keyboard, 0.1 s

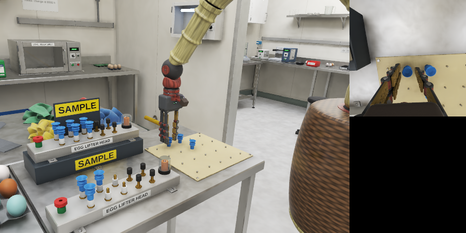R -2 422 1033, 0 100 -1, 75 0 66, 39. Base. Camera 1319, 1 31 95, 100 -5 0

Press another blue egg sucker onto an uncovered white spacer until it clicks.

> a1 x39
